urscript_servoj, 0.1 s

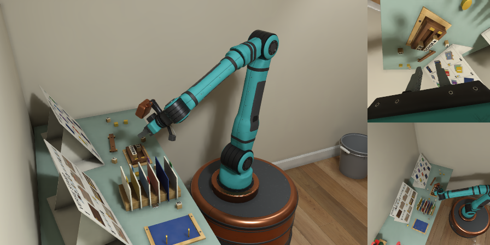R joints -15 -16 127 -53 60 92, 557 -23 138, 45 -59 -67, 79 61 0, 34. Camera 983 1247 960, -38 -78 -50, -90 44 -1
servoj([-0.2683, -0.2791, 2.2199, -0.9264, 1.0420, 1.6064])
rq_move(176)

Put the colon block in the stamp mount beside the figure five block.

servoj([-0.2499, -0.3853, 2.2879, -0.8267, 0.7350, 1.2252])
